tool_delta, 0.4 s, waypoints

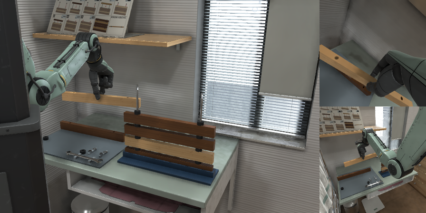R -253 375 1285, -2 100 -5, 31 5 95, 4, tips 19 41 149, 21 74 150, 8 54 76, -14 51 67. Base. Camera 1342, 0 31 95, 100 -1 0

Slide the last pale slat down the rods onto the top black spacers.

R392444413502500501496t502518494i503484495m500500500r500500500 B500500500
